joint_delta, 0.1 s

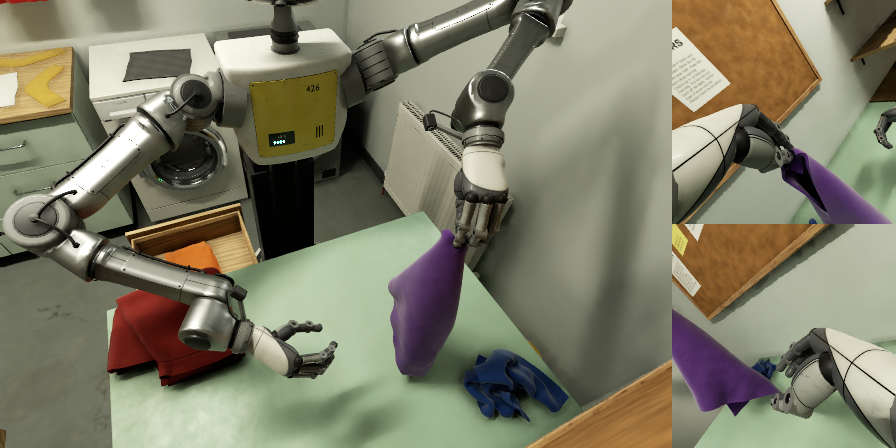R joints 51 67 -74 114 66 -1 79, 621 -115 1031, -15 90 -41, 99 16 0, 34, tips 15 26 134, 25 76 135, 6 76 135, -11 77 131. L joints 128 74 -123 128 42 -30 90, 636 127 1278, 31 -16 -94, -84 42 -34, 0, tips 19 -52 133, 26 -67 137, 6 -64 132, -11 -61 131. Torso joints 787. Base. Camera 913 -241 1748, -60 28 -75, 38 92 5

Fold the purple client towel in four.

Rt500500500i500500500m500500500 Lt505462476i495531486m500505498r500499500 B500500500
